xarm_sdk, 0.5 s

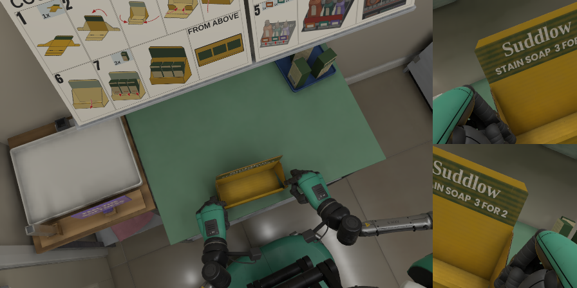R 395 -90 71, 41 28 -87, 91 -14 39, 0, tips 21 44 81, 17 47 124, 6 43 74, -10 40 66, -23 39 59. L 416 106 70, 32 -37 -87, -93 6 -37, 0, tips 21 -44 80, 18 -47 124, 6 -44 74, -10 -40 66, -23 -39 60. Base. Camera 327 168 1134, 24 -11 -97, -42 -91 0
right.set_servo_cartesian([395.4, -89.9, 70.7, 156.0, -18.1, 89.0])
right.set_gripper_position(0)
right.move_thumb(21.4, 44.2, 80.7)
right.move_index(17.3, 47.1, 124.3)
right.move_middle(6.0, 43.5, 74.5)
right.move_ring(-10.1, 40.1, 66.2)
right.move_little(-22.6, 39.1, 59.4)
left.set_servo_cartesian([416.0, 106.1, 70.0, -157.3, -19.0, -101.3])
left.set_gripper_position(0)
left.move_thumb(20.9, -43.7, 80.4)
left.move_index(17.8, -47.0, 124.3)
left.move_middle(6.2, -43.7, 74.3)
left.move_ring(-10.1, -39.9, 66.5)
left.move_little(-22.7, -38.7, 59.8)
base.move(0.0, 0.0, 0.0)

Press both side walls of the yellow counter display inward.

right.set_servo_cartesian([394.9, -108.5, 34.8, 156.0, -18.1, 89.0])
right.move_thumb(21.4, 44.4, 80.8)
right.move_index(17.0, 47.9, 124.8)
right.move_middle(6.1, 43.4, 74.5)
right.move_ring(-10.0, 39.9, 66.7)
right.move_little(-22.6, 39.1, 59.3)
left.set_servo_cartesian([418.4, 120.5, 34.2, -157.4, -18.8, -100.8])
left.move_thumb(21.2, -44.1, 80.6)
left.move_index(16.8, -48.0, 124.3)
left.move_middle(6.2, -43.5, 74.4)
left.move_ring(-10.1, -39.9, 66.4)
left.move_little(-23.1, -37.9, 60.3)
